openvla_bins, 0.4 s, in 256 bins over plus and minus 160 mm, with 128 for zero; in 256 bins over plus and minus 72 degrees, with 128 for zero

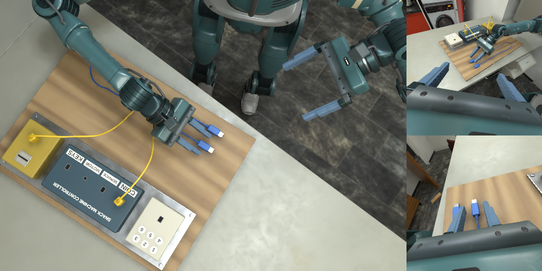R -6 17 946, 69 53 49, -53 84 -15, 40. L 197 -94 773, -81 39 44, -26 -91 34, 110. Base. Camera 2016, 1 -18 -98

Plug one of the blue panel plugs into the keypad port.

131 132 138 128 128 128 92 128 128 128 128 128 128 255 128 128 128
